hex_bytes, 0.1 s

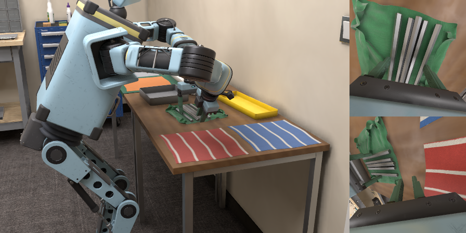R 98 549 1531, -21 85 49, 32 53 -78, 23. L 65 574 1710, 0 100 -1, -92 0 -38, 87. Base. Camera 1381, 0 34 94, 100 1 0

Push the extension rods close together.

800800800800800800C987FC7F37EE800800800356800800800
